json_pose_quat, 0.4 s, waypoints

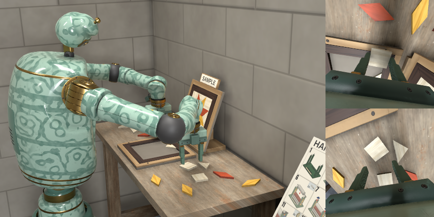R 478 -235 850, 0 0 -100, 100 -8 0, 62. L 484 107 855, 0 0 -100, 100 -5 0, 48. Base. Camera -174 -1552 1512, 36 88 -30, 92 -39 -3
{"right": {"position": [0.478, -0.235, 0.850], "rotation": [0.000, -0.736, -0.677, -0.003], "gripper": 0.062}, "left": {"position": [0.484, 0.107, 0.855], "rotation": [0.000, -0.726, -0.688, -0.002], "gripper": 0.048}, "base": [0.000, 0.000, 0.000]}

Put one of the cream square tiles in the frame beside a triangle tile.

{"right": {"position": [0.475, -0.299, 0.840], "rotation": [0.001, -0.747, -0.665, 0.000]}, "left": {"position": [0.480, 0.063, 0.844], "rotation": [-0.001, -0.708, -0.706, -0.002], "gripper": 0.039}}
